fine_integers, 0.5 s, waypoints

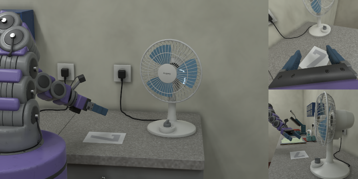R 583 27 129, 75 -47 -46, -53 -85 1, 87. Base. Camera -923 -821 638, 88 40 -24, 42 -91 0
58303,2746,12931,23699,-6642,14314,8700,0,0,0

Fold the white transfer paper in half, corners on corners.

59737,2376,11411,27272,-2251,12409,8300,11,9,0
